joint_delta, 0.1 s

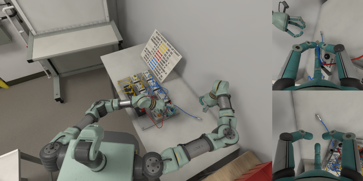R joints 98 71 -95 68 -127 115 42, 469 -597 138, 0 0 -100, -12 99 0, 29, tips 0 -23 132, 19 11 133, -20 11 132. L joints 65 -12 -76 79 -120 42 -141, 420 -376 148, 0 -92 -39, -87 20 -46, 7, tips 0 11 145, 10 -6 144, -10 -5 145. Torso joints 327. Base. Camera -60 -158 1044, 57 4 -82, 8 -100 0

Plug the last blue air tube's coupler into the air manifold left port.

R423516512506546407465501t500501499i500501500m500501500 L500500500500500500500513t500477485i471515477m528518476 B500500500
